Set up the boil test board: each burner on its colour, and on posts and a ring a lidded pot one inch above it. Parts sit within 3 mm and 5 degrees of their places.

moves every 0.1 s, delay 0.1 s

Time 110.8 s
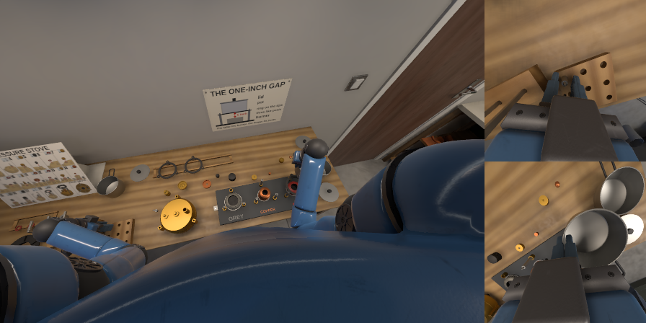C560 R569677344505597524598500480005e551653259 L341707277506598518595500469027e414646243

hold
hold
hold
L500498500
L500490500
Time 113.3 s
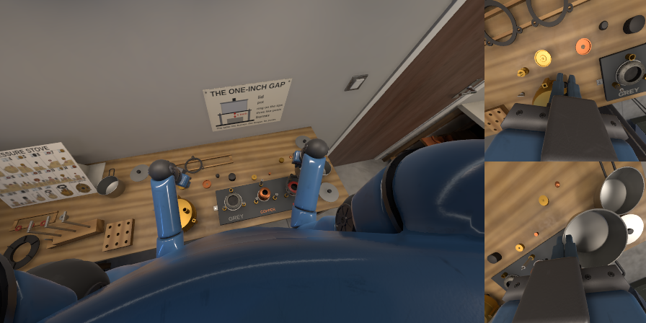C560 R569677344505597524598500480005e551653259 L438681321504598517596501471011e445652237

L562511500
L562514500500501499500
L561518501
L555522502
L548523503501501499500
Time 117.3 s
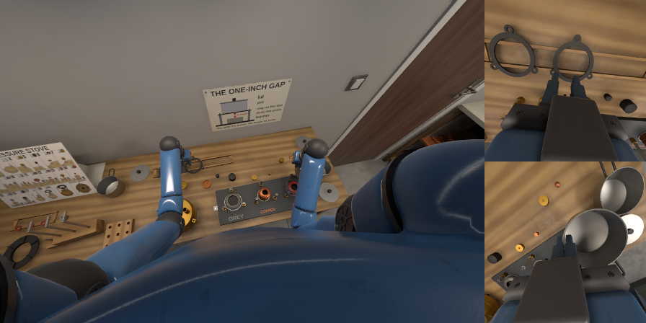C560 R569677344505597524598500480005e551653258 L422697357498599516599500517027e440645268

L485517507501497501500
L493509503
hold
hold
hold
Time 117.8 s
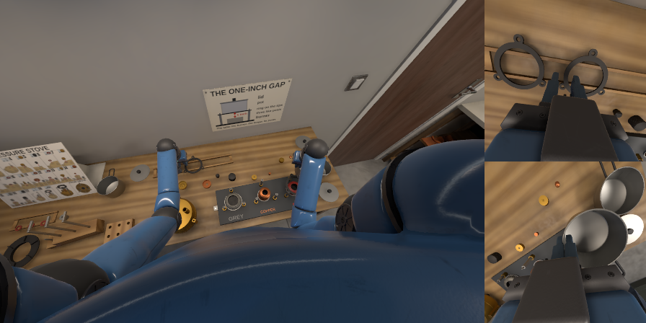C560 R569677344505597524598500480005e551653259 L416704360496598517598500521027e436643272

L502509500500499500500
L504519500500498500500
L503522500
L501519500500500500473
L500511500
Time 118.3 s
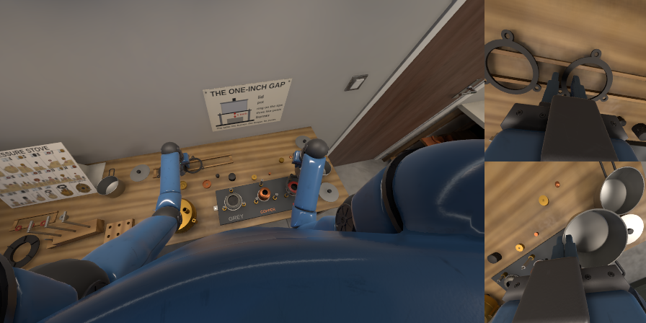C560 R569677344505597524598500480005e551653259 L417711360496599517597500523027e437643273

hold
hold
hold
hold
R500499501 L500497500
R502496506500501500500 L502489499500501500500
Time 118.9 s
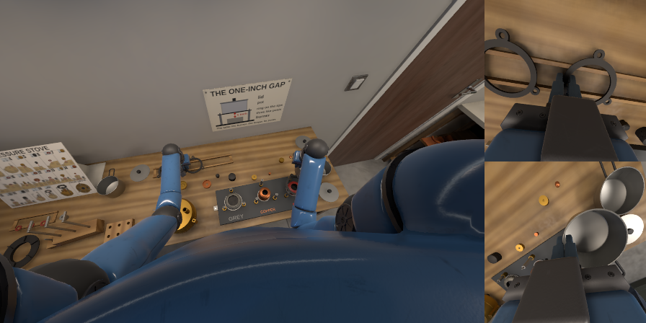C560 R569677344505597524598500480005e551653259 L417713360496599517597500522012e437643273

R504492512 L506479498500503500500
R505487520 L516468495500508499500
R506484524 L528460491499514499500
R505486521 L540461487499520500500
R504490514 L550468482500524500500
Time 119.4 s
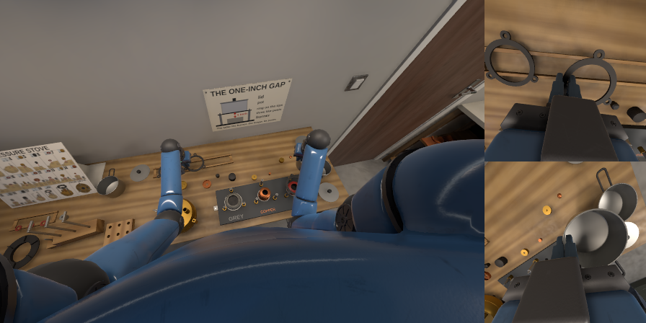C560 R571672352505597524598500479005e554652269 L424700358499599517599500510012e439645269

R502494506 L556479477500527500500
R500497501 L559488474500529500500
L561495475500530499500
L562498476500531499500
R500499500 L563497480500532499500
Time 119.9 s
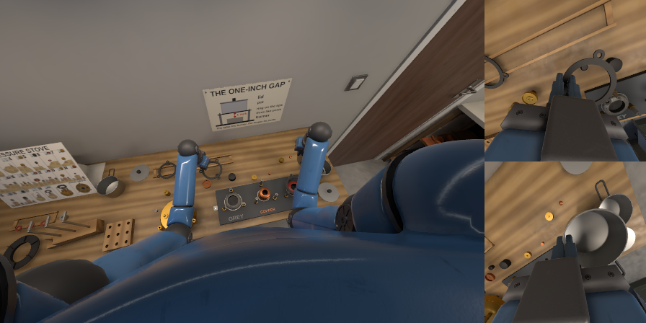C560 R572669357505597524598500479005e554651274 L454689347506598516592501460012e447649259

L564494484499533499500
L564491488499534499500
L564489491500535499500
L565488493500535499500
L565490492500535500500
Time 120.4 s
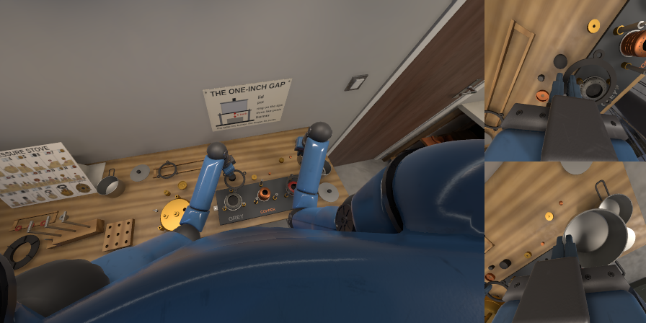C560 R572669356505597524598500479005e554651274 L489686338515598509550500413012e455648260

L564495489500535500500
L562500486500534499500
L554506484500531499500
L544510483500526499500
L532509485500518500500
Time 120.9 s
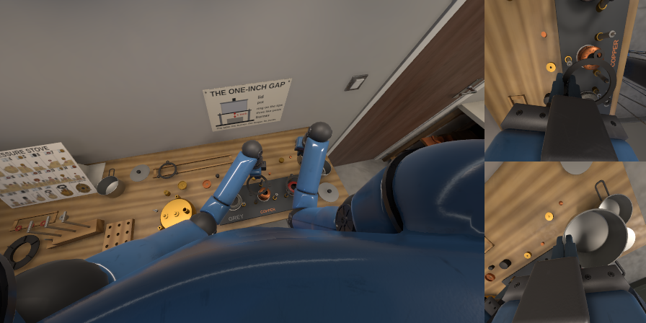C560 R572669356505597524598500479005e554651274 L522685332517599499488501401012e468643268

L519507490500511500500
L509503495
L502500498499501499500
hold
hold
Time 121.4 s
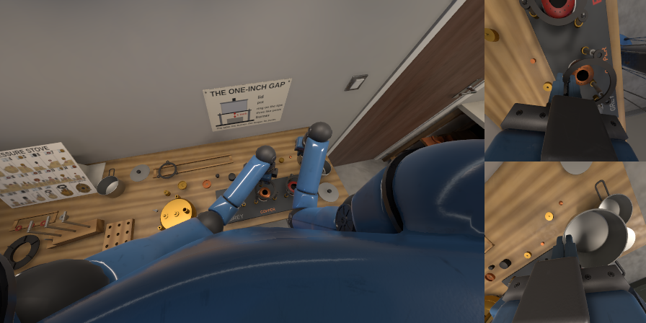C560 R572669356505597524598500479005e554651274 L533688327517598495469500405012e473641268

hold
L500500500
L500502500
L501505501
L502509501500500501500
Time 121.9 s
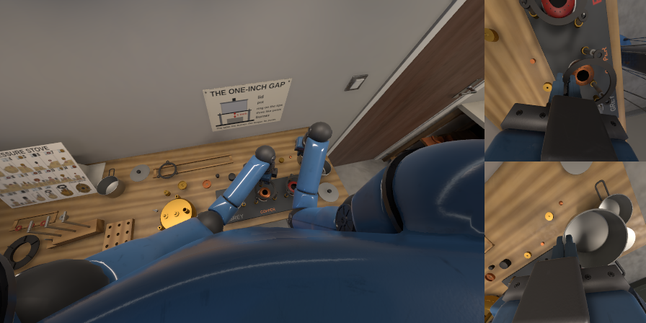C560 R572669356505597524598500479005e554651274 L533689328517598495469500405012e473641268

L501512501
L500511500
L500507499
L500503499501500500516
hold
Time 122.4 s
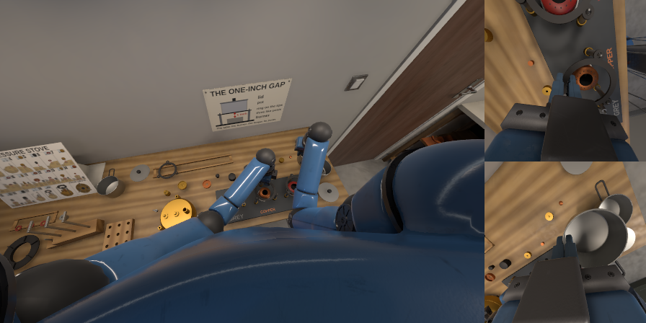C560 R572669356505597524598500479005e554651274 L533694328516599495469500405012e474641269

L499500500500500500500
hold
L500500500
hold
R498501495 L500495499
R495503487500501500500 L500486499
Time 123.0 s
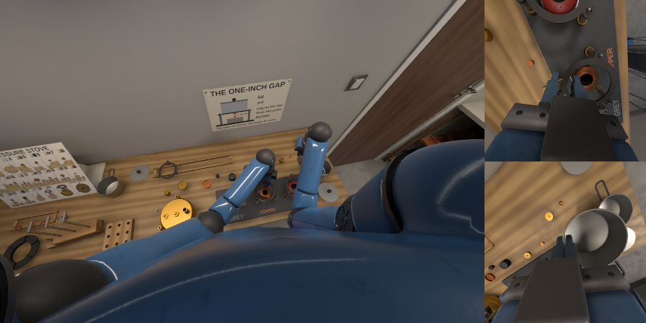C560 R572669356505597524598500479005e554651274 L533694328516599495469501405028e473641268

R489507476501502499500 L496483501500498500500
R481511464501504499500 L489486503500495499500
R476514458500505500500 L477491507500489499500
R475516457499505500500 L464493512500482499500
R479515463499504500500 L454494517500477499500
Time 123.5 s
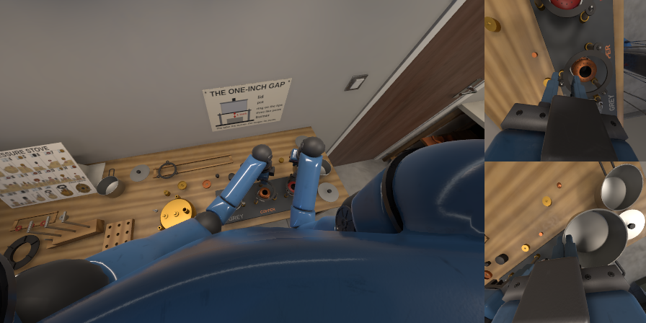C560 R564674342507597524596500473005e550653256 L528687330517598497478501403028e470642268

R486511475 L447495520499474499500
R493507487499501500500 L443497520499472500500
R498503495 L442500519500472500500
L442502518500472501500
R500499500500500500500 L441505516500472501500
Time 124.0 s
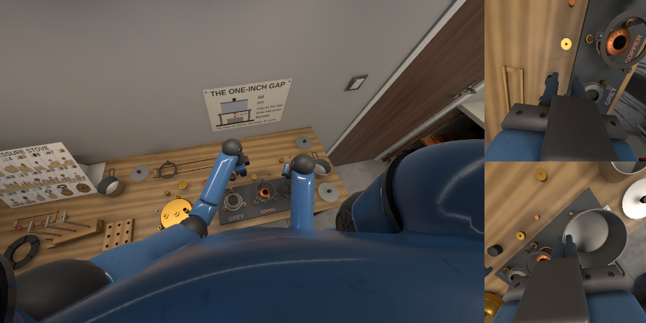C560 R558680330508597523595499469005e550651242 L499685340519598505527500404028e458646265

L440507514500472501500
L440507512499472502500
L440505512499472502500
R500500500 L440504512499472502500
L440504512498472501500
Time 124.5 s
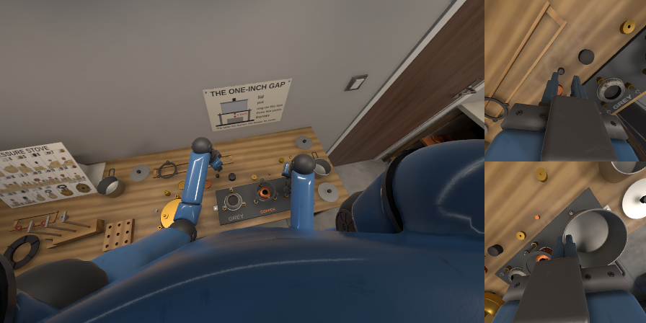C560 R558680330508597523595500469005e550651242 L466688348512598512573500431028e449648263

L440503512498472501500
L439503512499471502500
L439504511499471501500
L441508510499472500500
L442513509500473501500
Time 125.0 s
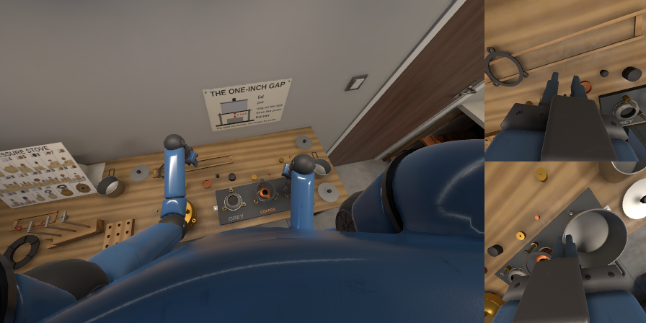C560 R558680330508597523595500469005e550651241 L432691354504599513598499480028e441646268

L447518508501475501500
L455522506502479501500
L466521504503484501500
L479517502503490501500
L489510502502495501500
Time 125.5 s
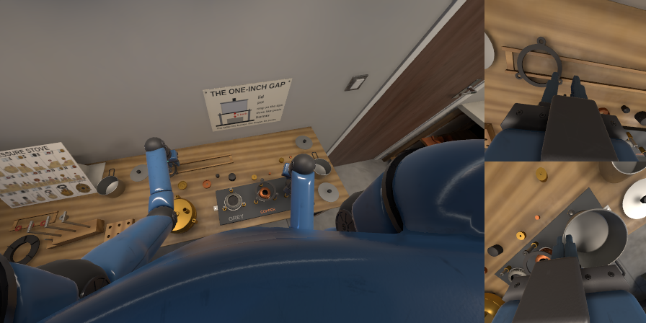C560 R558680330508597523595500469005e550651241 L405701357497599515597499523028e433643272

hold
L500500500
hold
hold
R501502500
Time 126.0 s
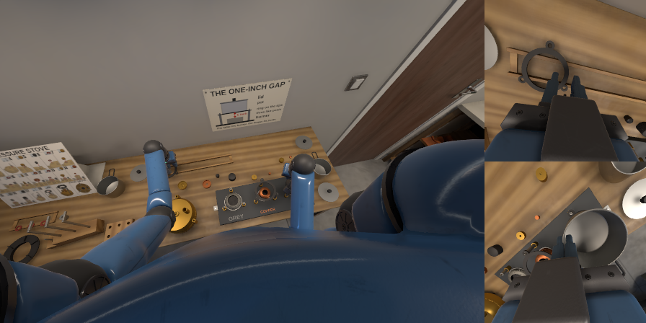C560 R558680330508597523595500469005e550651242 L402704358496598517596499528028e431643273

R502505500500499501500 L501502500
R501508499 L502510499500499500500
R501511499 L503517499
R500509500 L503520500
R500504500500500500518 L501519500500500501472
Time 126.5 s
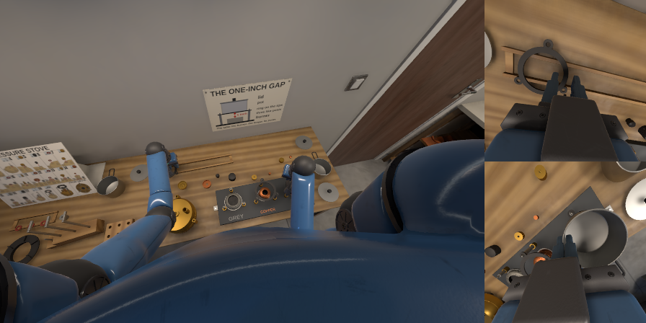C560 R558683330506597523595501470005e550651240 L403708358496598517596500529028e432643273

R500501500 L500512500
hold
hold
hold
hold
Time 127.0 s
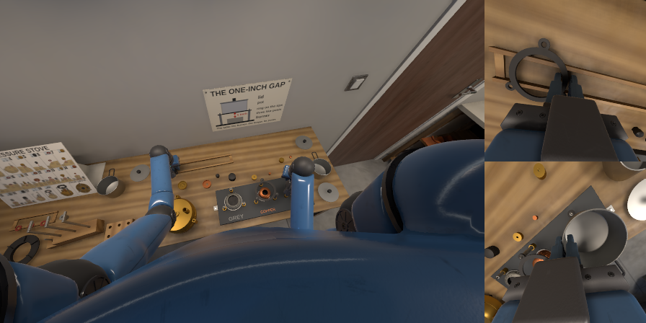C560 R558685330506597523595501470017e550651240 L403713358495598517596500529012e432642273

R500498500 L500498500
R500490499 L501489499
R501481500 L504478497
R505478503500504500500 L514466493
R511481506500510500500 L525457488499500500500
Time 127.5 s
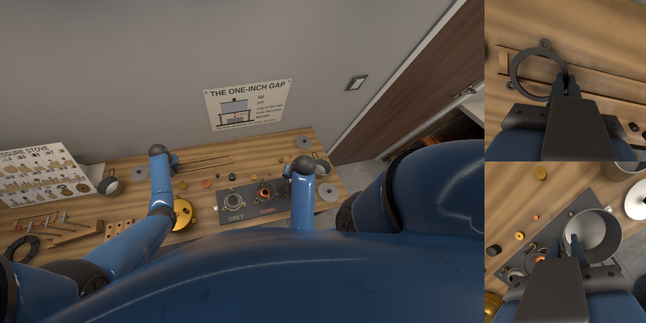C560 R558680330507597523595501470023e550651241 L404709357495598517596500529012e433643272

R522485512500520500500 L537458482
R533488519500529500500 L546464478
R541492523501535499500 L553476475
R545496524501538498500 L557486474499499499500
R545503523501539498500 L558494473500499499500
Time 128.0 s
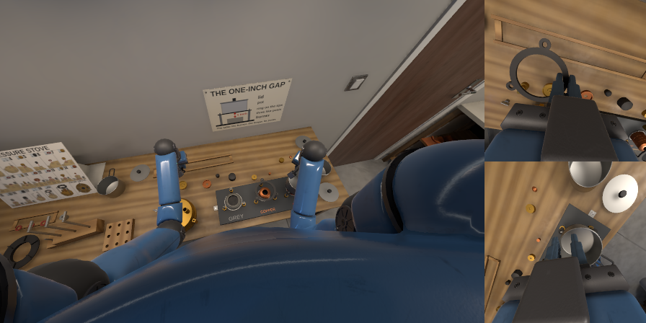C560 R572673338516597519574501433023e551653257 L425689347494598516596501529012e441648261

R545508522501540499500 L558498472
R543513523500539501500 L558501471
R542516524500539502500 L558503470
R541520525500539502500 L556507468
R540523525500539502500 L555509466500501500500
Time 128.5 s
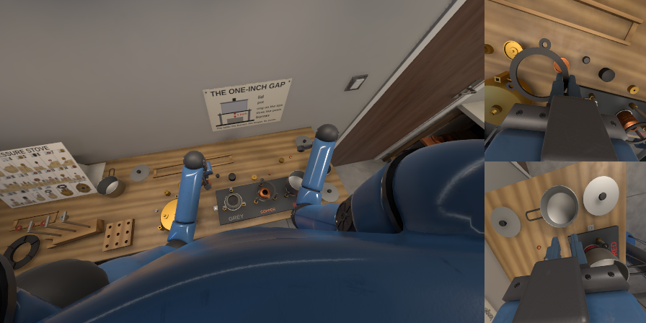C560 R597678351524597502508500400023e558650279 L457688332495598517595500530012e448652246

R536524522500535501500 L555511468
R531524518500530499500 L556512471500502499500
R523520513500521498500 L555512475
R514513508500513498500 L551510479
R506507503501506499500 L539508486
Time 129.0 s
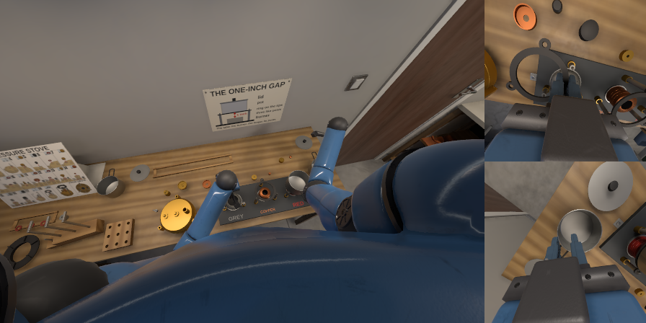C560 R615690362520597487449499414023e569641297 L487694316495598517596500528012e449652239

R501502501 L526505491
L513502496
hold
hold
hold
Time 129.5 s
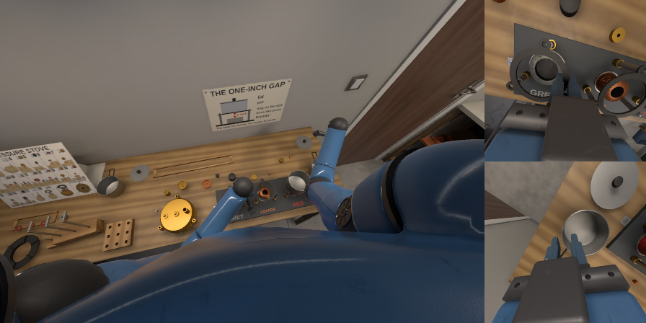C560 R617692363520597487445501417023e570640298 L499696311496598517596499528012e451652241

L502502500500500501500
R500501500 L504505500
R502506502 L503507500500500501500
R503513504499500500500 L500508500
R502519503 L500508500
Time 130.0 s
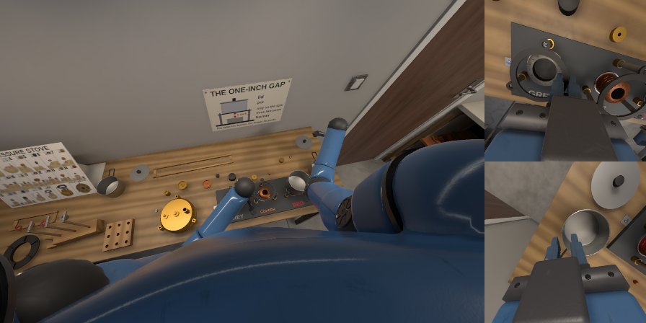C560 R617693363520597487445500417023e571640299 L500698312495598517596500528012e452652241

R500522501 L500508500
R500520500 L500506500
R500515500501499500477 L500504500500500500516
R500508500
R500502499500500500500
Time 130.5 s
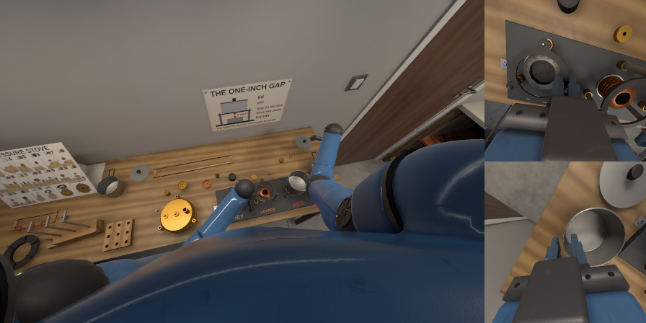C560 R618703364520597487445500416023e571639300 L500702312495598517596500528012e452652241

hold
hold
hold
R500498500 L500498499
R498491499500498499500 L499490499
